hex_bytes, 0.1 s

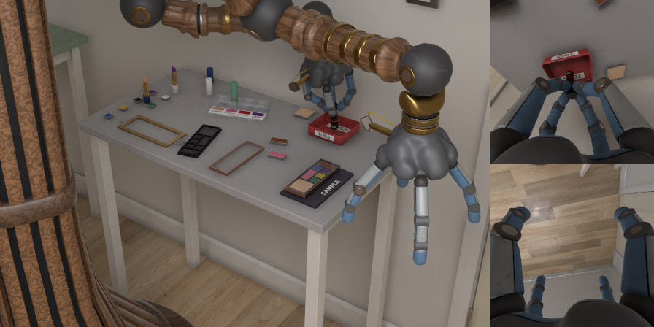R 279 781 1049, 3 100 1, 100 -3 -5, 195, tips 0 -110 179, 109 0 179, 0 109 179, -109 0 179. L 218 933 1741, 21 96 20, -97 19 12, 13, tips 0 15 177, 17 -1 178, 0 -18 178, -16 1 177. Camera 1017, -1 54 84, 100 2 0

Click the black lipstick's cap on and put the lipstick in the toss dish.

8068068018008007FF0008008008008008008008008008008008008008007EC82D7A7819803FFF800800800800800800800800800800800800
